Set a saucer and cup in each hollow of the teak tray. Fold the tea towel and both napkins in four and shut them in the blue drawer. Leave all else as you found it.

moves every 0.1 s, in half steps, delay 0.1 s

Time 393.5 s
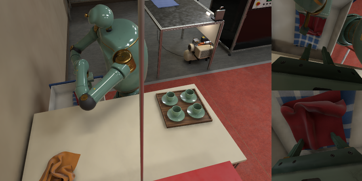C544 R391774523500600500405500468092e368714592 L408733497496599513597501524036e430687420

R500502500
hold
R502502501
hold
hold
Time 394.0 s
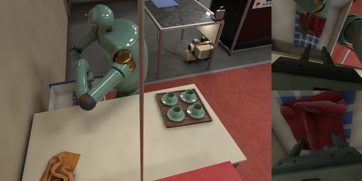C544 R391774523500600500405500468092e368714592 L408733497496599513597501524036e430687420

hold
R500500500
R500502500
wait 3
R500500500500498500504
R499500497500496500500
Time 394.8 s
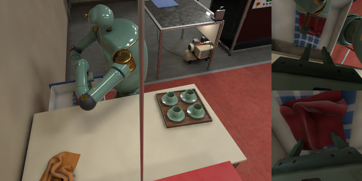C544 R391774523500600500405500468092e368714592 L408733497496599513597501524036e430687420

R499500497500496500505
R497500497500496500500
R496502498500496500504
R497500497500496500500
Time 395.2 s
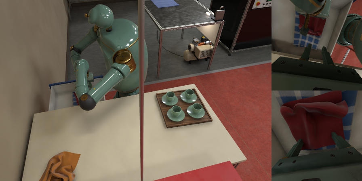C544 R390774523500600500406500465101e368714592 L408733497496599513597501524036e430687420

R497500497499496502503
hold
R498502499500498500500
hold
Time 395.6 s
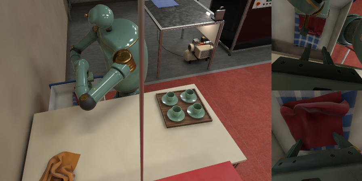C544 R390774522500600500407500463104e368714591 L408733497496599513597501524036e430687420

hold
hold
hold
R500492500 L501498487496496498500
R500484500 L503496473494494498500
